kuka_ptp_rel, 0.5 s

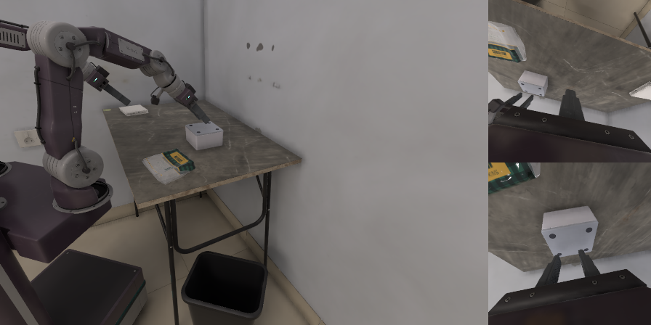R joints 19 2 108 -25 34 38, 465 -388 874, 50 -41 -76, 64 77 0, 42. L joints -40 -3 107 1 32 -1, 407 -104 919, 53 -45 -72, 64 77 0, 0. Torso joints 380. Camera -386 -733 1184, 86 17 -48, 23 -97 6

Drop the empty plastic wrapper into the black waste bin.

R: PTP_REL {A1 -7.56, A2 -7.86, A3 9.16, A4 -15.10, A5 12.99, A6 32.05}
R: GRIP(98.8)
